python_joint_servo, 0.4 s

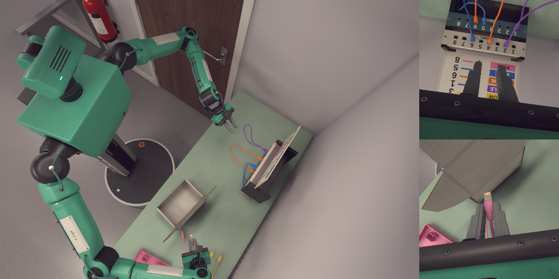R joints 53 40 -48 65 95 -106 78, 620 -319 236, -38 49 -78, 83 55 -6, 12. L joints 43 59 -57 121 31 -54 48, 617 245 309, 74 -23 -63, 30 95 0, 23. Torso joints 839. Base. Camera 628 -257 1396, -9 35 -93, 94 35 4
right.servo_j([0.929, 0.696, -0.838, 1.131, 1.656, -1.847, 1.355])
right.gripper.move(0.012)
left.servo_j([0.758, 1.033, -1.001, 2.117, 0.539, -0.951, 0.838])
left.gripper.move(0.023)
torso.move(0.839)
base.move(0.000, 0.000, 0.000)

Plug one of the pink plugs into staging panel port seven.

right.servo_j([1.330, 0.699, -1.298, 1.144, 1.806, -2.002, 1.132])
right.gripper.move(0.000)
left.servo_j([0.758, 1.034, -1.000, 2.119, 0.540, -0.951, 0.839])
